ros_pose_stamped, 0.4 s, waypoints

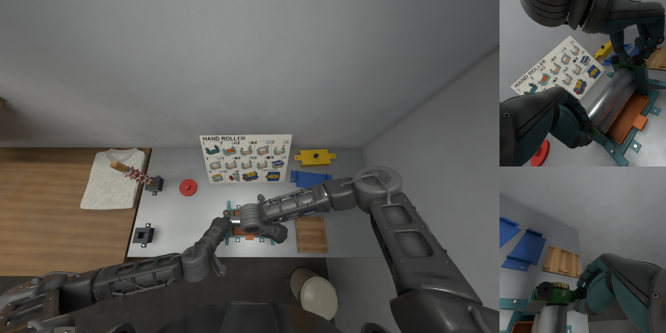R 223 -105 969, 0 0 -100, -43 -90 0, 21, tips 15 28 124, 24 65 125, 7 63 126, -10 40 66. L 224 105 969, 1 0 -100, -93 37 -1, 20, tips 15 -28 125, 24 -64 126, 6 -63 125, -10 -40 66. Base. Head 0 69. Camera 216 0 1722, 36 0 -93, 0 -100 0
right_pose: {position: {x: 0.2234, y: -0.1047, z: 0.9694}, orientation: {x: 0.976, y: -0.219, z: -0.001, w: 0.002}}
right_gripper: {position: 0.0214}
right_thumb: {thumb_x: 0.0150, thumb_y: 0.0277, thumb_z: 0.1244}
right_index: {index_x: 0.0240, index_y: 0.0648, index_z: 0.1249}
right_middle: {middle_x: 0.0065, middle_y: 0.0633, middle_z: 0.1256}
right_ring: {ring_x: -0.0099, ring_y: 0.0404, ring_z: 0.0660}
left_pose: {position: {x: 0.2239, y: 0.1054, z: 0.9688}, orientation: {x: -0.561, y: 0.828, z: -0.004, w: 0.004}}
left_gripper: {position: 0.0200}
left_thumb: {thumb_x: 0.0151, thumb_y: -0.0281, thumb_z: 0.1252}
left_index: {index_x: 0.0236, index_y: -0.0636, index_z: 0.1255}
left_middle: {middle_x: 0.0062, middle_y: -0.0627, middle_z: 0.1252}
left_ring: {ring_x: -0.0099, ring_y: -0.0401, ring_z: 0.0659}
base: {forward: 0.0000, left: 0.0000, turn_left: 0.000}
head: {pan: 0.001, tilt: 1.201}

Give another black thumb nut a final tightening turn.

right_pose: {position: {x: 0.2233, y: -0.1052, z: 0.9685}, orientation: {x: 0.971, y: -0.241, z: -0.002, w: 0.002}}
right_gripper: {position: 0.0191}
right_thumb: {thumb_x: 0.0150, thumb_y: 0.0269, thumb_z: 0.1238}
right_index: {index_x: 0.0241, index_y: 0.0586, index_z: 0.1255}
right_middle: {middle_x: 0.0065, middle_y: 0.0611, middle_z: 0.1254}
right_ring: {ring_x: -0.0099, ring_y: 0.0406, ring_z: 0.0654}
left_pose: {position: {x: 0.2248, y: 0.1046, z: 0.9663}, orientation: {x: -0.546, y: 0.838, z: -0.004, w: 0.004}}
left_gripper: {position: 0.0019}
left_thumb: {thumb_x: 0.0183, thumb_y: -0.0590, thumb_z: 0.1130}
left_index: {index_x: 0.0216, index_y: -0.0504, index_z: 0.1210}
left_middle: {middle_x: 0.0052, middle_y: -0.0509, middle_z: 0.1201}
left_ring: {ring_x: -0.0099, ring_y: -0.0401, ring_z: 0.0634}
base: {forward: 0.0000, left: 0.0000, turn_left: -0.001}
